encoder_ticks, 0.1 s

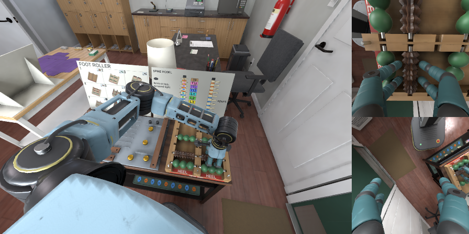R joints 119 84 -89 132 113 -110 -29, 316 -302 314, 0 0 -100, 16 99 0, 112, tips 19 -66 131, 19 66 131, -19 66 131, -19 -66 131. L joints 76 25 -97 102 -105 81 104, 404 35 49, 0 0 -100, 91 41 0, 32, tips 19 24 131, 19 -24 131, -19 -24 131, -19 24 131. Torso joints 665. Base. Head 33 49. Camera 118 41 603, 55 36 -75, 55 -84 0
3402,3008,1040,3547,3336,797,1715,112,19,-66,131,19,66,131,-19,66,131,-19,-66,131,2914,2327,946,3213,850,2965,3230,32,19,24,131,19,-24,131,-19,-24,131,-19,24,131,665,0,0,2048,2425,2602

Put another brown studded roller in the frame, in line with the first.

3402,3008,1041,3548,3336,797,1715,112,19,-66,131,19,66,131,-19,66,131,-19,-66,131,2934,2339,965,3237,872,2990,3235,34,19,24,131,19,-25,131,-19,-25,131,-19,25,131,665,0,0,2048,2425,2602
